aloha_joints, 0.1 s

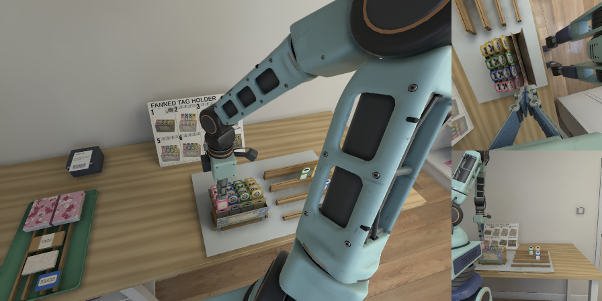R joints 49 24 61 131 -31 43 -56, 365 27 218, -4 0 -100, -100 0 4, 0. Torso joints 445. Base. Head -15 45. Camera -2 114 783, 68 -18 -71, -26 -97 0
[0.863, 0.422, 1.068, 2.289, -0.538, 0.757, -0.978, 0.00, 0.445, 0.000, 0.000, 0.000, -0.263, 0.787]

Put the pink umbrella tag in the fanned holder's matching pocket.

[0.817, 0.456, 1.019, 2.287, -0.582, 0.733, -0.945, 0.00, 0.445, 0.000, 0.000, 0.000, -0.261, 0.786]
